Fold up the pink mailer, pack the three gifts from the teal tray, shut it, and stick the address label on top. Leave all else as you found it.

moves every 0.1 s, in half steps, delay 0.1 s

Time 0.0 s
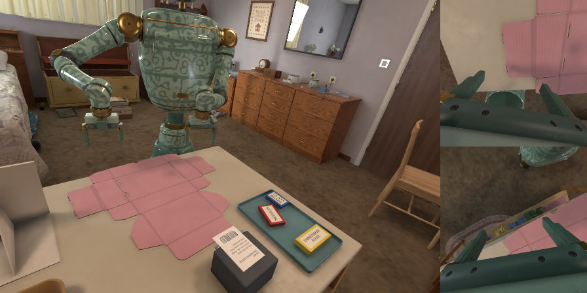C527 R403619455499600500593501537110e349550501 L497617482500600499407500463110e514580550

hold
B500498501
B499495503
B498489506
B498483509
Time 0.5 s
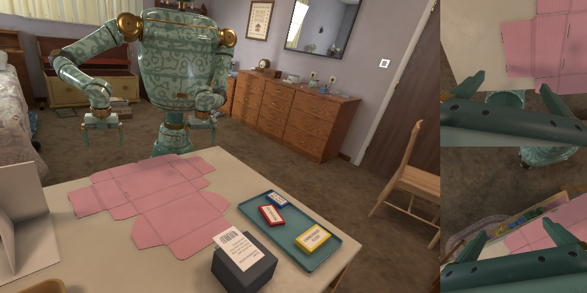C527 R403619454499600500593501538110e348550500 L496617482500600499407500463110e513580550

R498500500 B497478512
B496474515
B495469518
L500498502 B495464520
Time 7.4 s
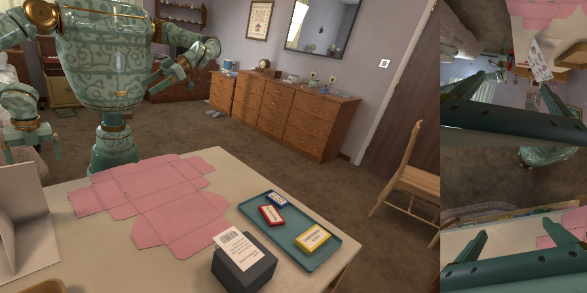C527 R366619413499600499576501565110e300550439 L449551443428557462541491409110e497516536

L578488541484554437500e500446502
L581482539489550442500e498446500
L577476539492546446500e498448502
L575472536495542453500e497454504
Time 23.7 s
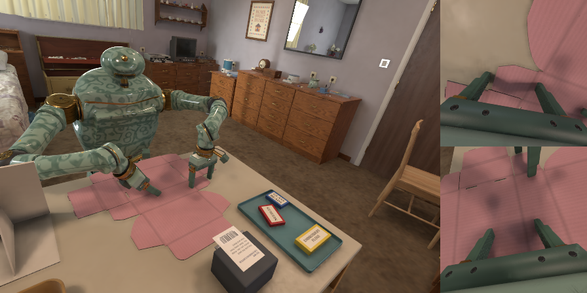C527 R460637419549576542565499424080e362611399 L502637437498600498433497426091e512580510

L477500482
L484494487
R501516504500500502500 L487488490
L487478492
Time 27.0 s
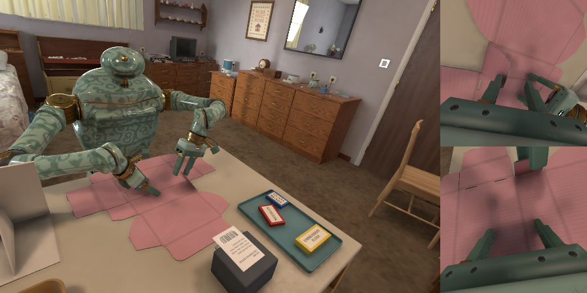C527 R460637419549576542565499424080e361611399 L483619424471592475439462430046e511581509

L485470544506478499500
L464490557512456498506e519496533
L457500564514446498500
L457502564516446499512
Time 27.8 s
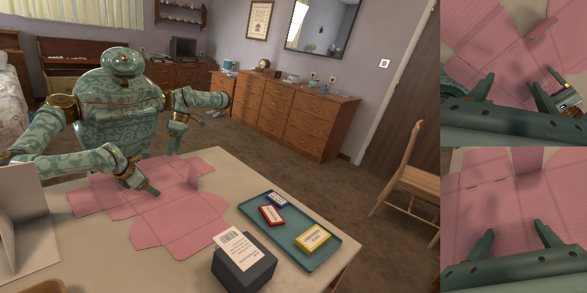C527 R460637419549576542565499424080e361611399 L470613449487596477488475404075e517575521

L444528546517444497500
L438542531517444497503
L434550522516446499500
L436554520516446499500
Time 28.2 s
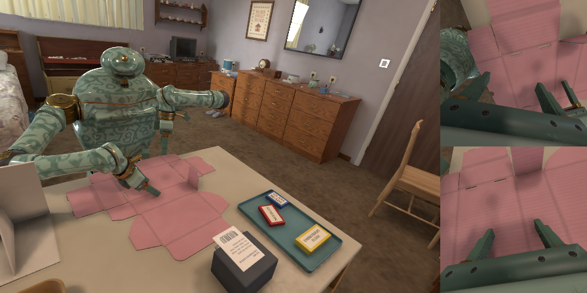C527 R460637419549576542565499424080e361611399 L458619459498599485529486405090e514574515

L446564518514450498500
L459572516511456498500
L478564511506474499500
L493548503
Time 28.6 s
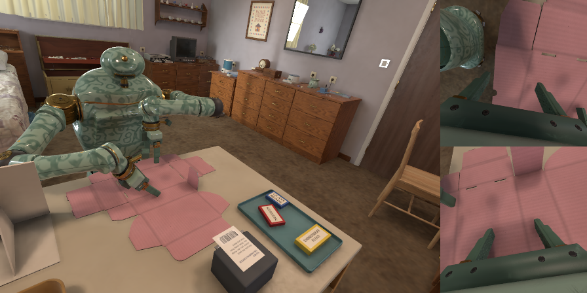C527 R460637419549576542565499424080e361611399 L446632463503600495561494421090e507581503

L500526500
hold
hold
R503516505 L502506488
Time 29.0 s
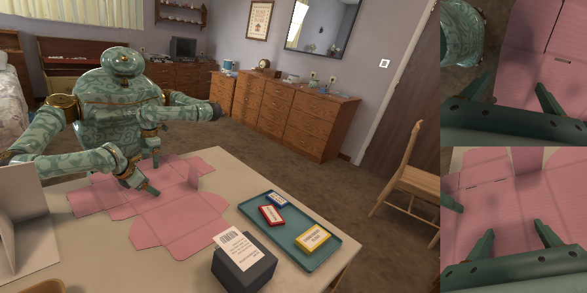C527 R460637419549576542565499424080e361611399 L445638464504600495564494424091e507584502

R503518505 L504506476
L505506468
L505504470
L502494478
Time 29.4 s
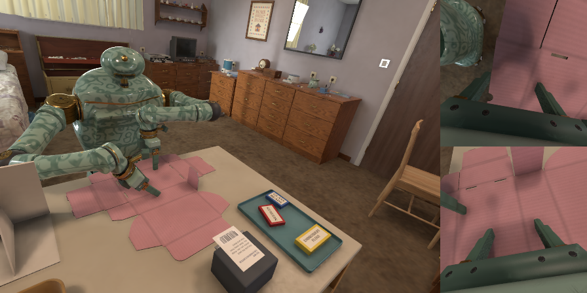C527 R460637419550576542565499424080e361611399 L446638460504600496565494424090e505584501

L503486480500502502500e496498497
L505476485
L506472485
L509470483
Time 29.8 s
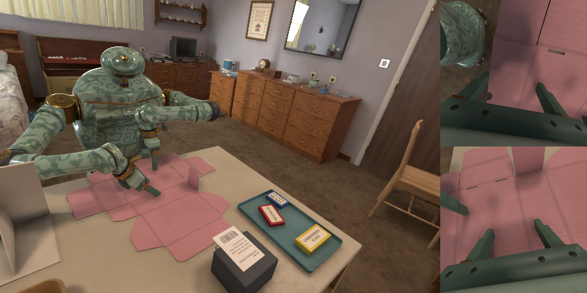C527 R460637419549576542565499424080e361611399 L446635459503600498563497423093e504583500

L511466480
L516464476491498503500
L519466473487498504500
L523470467481498505500
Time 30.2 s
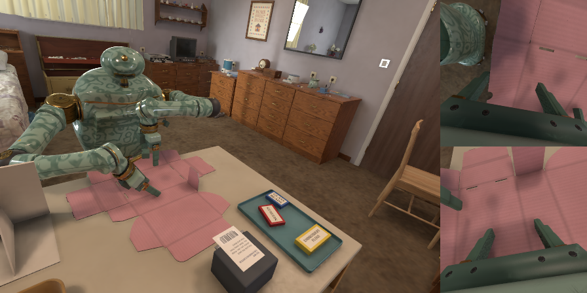C527 R460637419549576542565499424080e361611399 L447629457502600497563497422093e505579501

L528474462477498506500
L535482457476498508500
L540490456478498511483
L535498459482498511500
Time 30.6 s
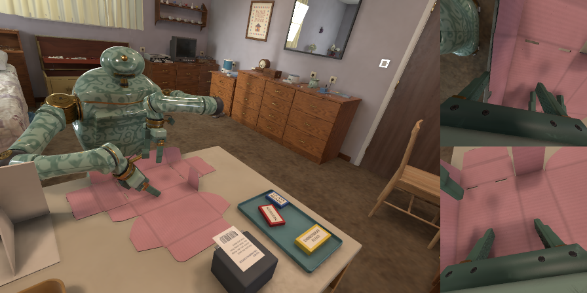C527 R460637419549576542565499424080e361611399 L452623451496599485564491424092e509579506

L530502466486500512484
L525508472491500509500
L520512477493500503500
L517516481
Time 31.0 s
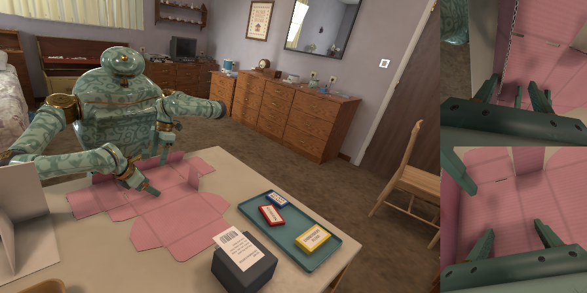C527 R460637419549576542565499424080e361611399 L458623444488596476566490425061e512584509

L515518482
L512514488
hold
L505502497498500500500
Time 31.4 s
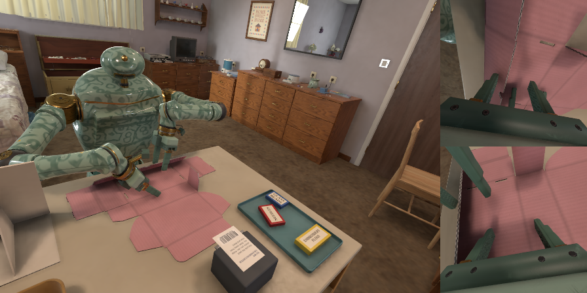C527 R460637419550576542565499424080e361611399 L460626441487596475566489425060e512586509

L504496501
L503470519
L506444539
L508446550
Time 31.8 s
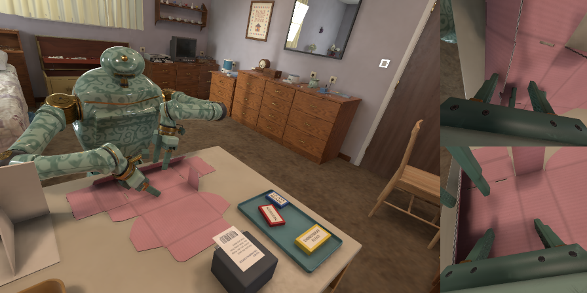C527 R460637419550576542565499424080e361611399 L460624442487596475566489425060e513585511

L512460553
L512468553
L509472556502502500473
L503480571507504505500e520504542
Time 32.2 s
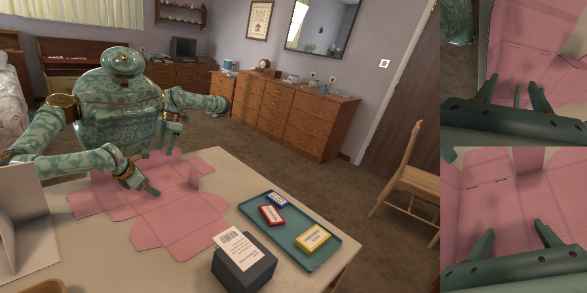C527 R460637419550576542565499424080e361611399 L462615453488596474566488426060e517580519

L498488587513504510466e522510550
L497492595516504511500e520508552
L497494597518506511493
L496508590518506513500
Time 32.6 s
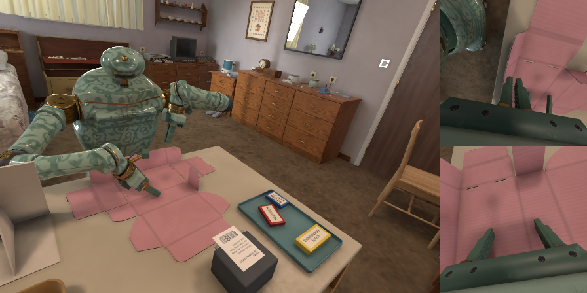C527 R460637419550576542565499424080e361611399 L462612470482597481564497424006e521581529

L497528581516506513500
L498556552516506511500
L498576524516506511500
L499572506511504508500
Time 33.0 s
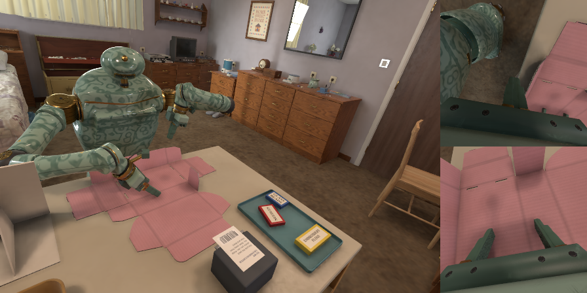C527 R460637419550576542565499424080e361611399 L461618486473596493561511421000e524587539

L500552502
L500524500
L502508500
hold
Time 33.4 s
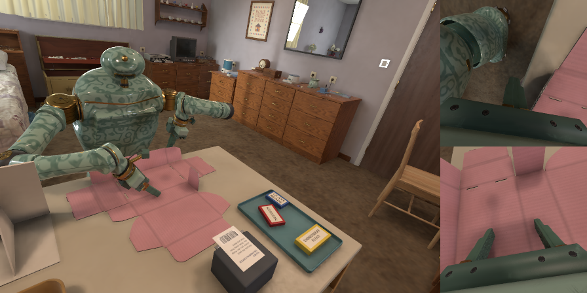C527 R460637419550576542565499424080e361611399 L461629487470595498559517421000e525594540

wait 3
L500500498
hold
L502500498
hold
hold
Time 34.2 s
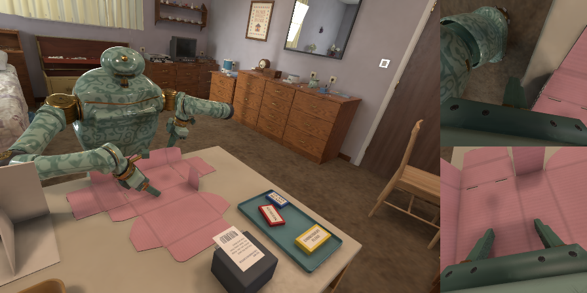C527 R460637419550576542565499424080e361611399 L461629487470595498559517421000e525594540

hold
L518496477495498495500
L534490455489496490500
L533484449489496490500
L524482451489496490540
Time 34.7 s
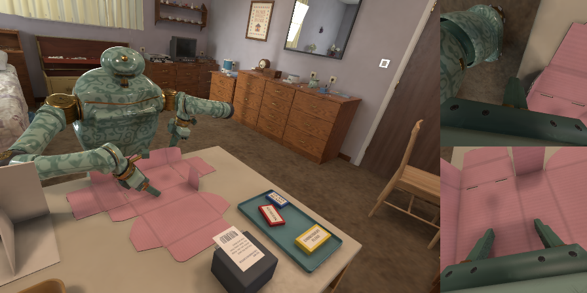C527 R460637419550576542565499424080e361611399 L465628482473596494561512421000e525592540

L511484459489496490540
L497488467489496492540
L487492478490498496535
L486498486494500501500
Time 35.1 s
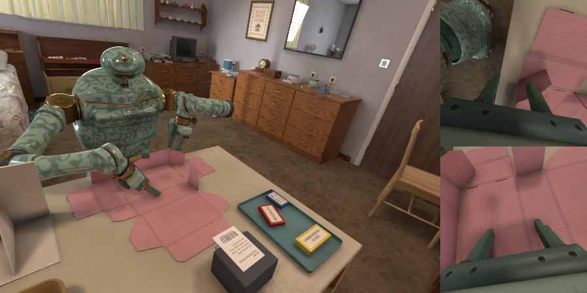C527 R460637419550576542565499424080e361611399 L467625473480597487564502423055e524589535

L484502483
L481504479498500502495
L476510470
L473514463497500504472
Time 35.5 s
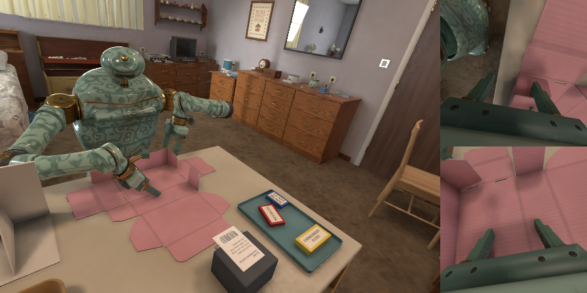C527 R460637419550576542565499424080e361611399 L464625470480597483564500423070e522589531

L472516463497500504500
L472518461495500503469
L471518467495500505500
L476514474495500505500
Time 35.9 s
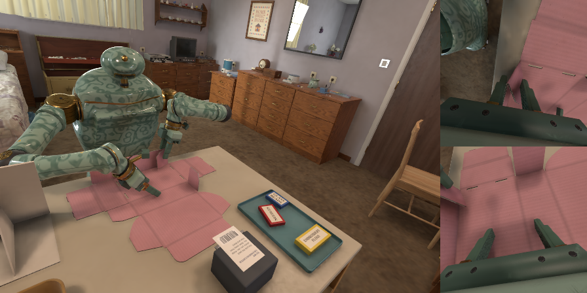C527 R460637419550576542565499424080e361611399 L458628462478596482564500423014e519592522

L484508485
hold
L498502500500502502497
L498500500502502502521
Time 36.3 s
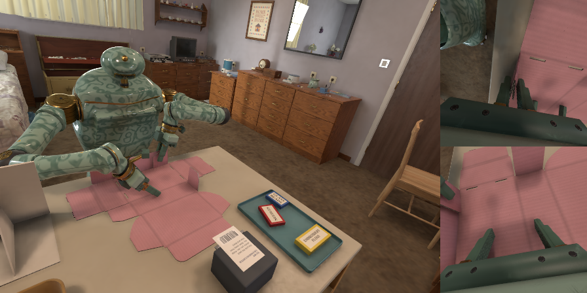C527 R460637419549576542565499424080e361611399 L455629458476595479564499423014e518594519

L499484504
L505462507
L516432511500500502500
L527412510500504500500
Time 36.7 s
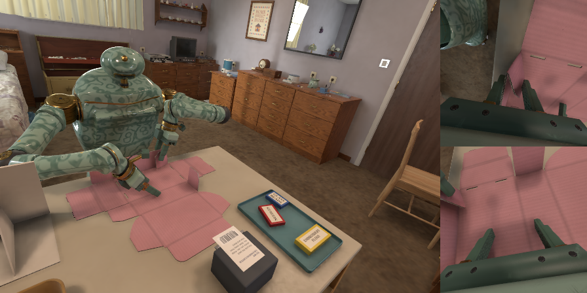C527 R460637419550576542565499424080e361611399 L455626459476595480564500423035e518592519

L545432507499524496500
L563466500498546489508
L571486497498558488500
L569488499498560488515
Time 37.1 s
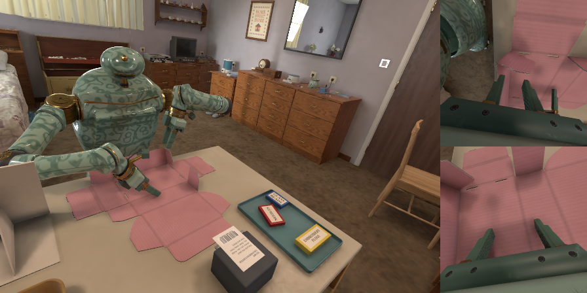C527 R460637419550576542565499424080e361611399 L464612460476596483549497413043e520582524

L568492503496558487500
L568502505496558485514
L564518506496560485500
L560532508496560485515
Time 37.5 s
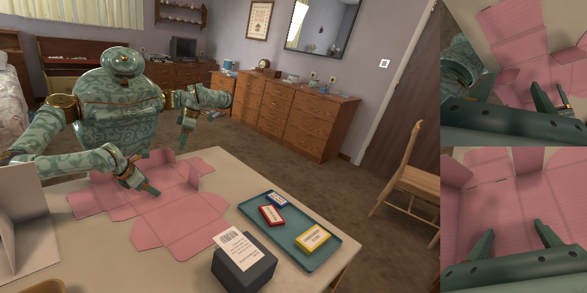C527 R460637419550576542565499424080e361611399 L479611461480597491507492401072e520576529

L559542510496558485500
L557546513496558485503
L556550515496558485500
L554552517498558486500
